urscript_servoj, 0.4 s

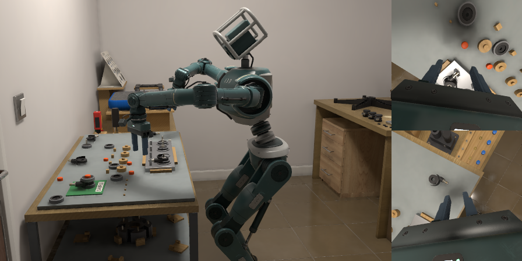R joints 124 69 -116 136 -100 96 114, 365 -317 174, 27 -32 -91, -76 -64 0, 30. L joints 102 46 -106 85 -80 83 70, 523 273 115, -1 -1 -100, 54 -84 1, 66. Torso joints 339. Base. Camera 448 1873 585, -9 -97 -24, -99 10 -2
servoj([2.1704, 1.1986, -2.0271, 2.3749, -1.7379, 1.6759, 1.9821]) # right
rq_move(187) # right
servoj([1.7790, 0.8058, -1.8574, 1.4822, -1.3973, 1.4491, 1.2159]) # left
rq_move(103) # left
set_torso([0.339])
set_base([0.000, 0.000, 0.0000])

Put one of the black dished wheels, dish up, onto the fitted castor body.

servoj([2.1703, 1.1990, -2.0273, 2.3742, -1.7379, 1.6756, 1.9812]) # right
servoj([1.6418, 0.6425, -1.8258, 0.9926, -1.4022, 1.4318, 0.4235]) # left
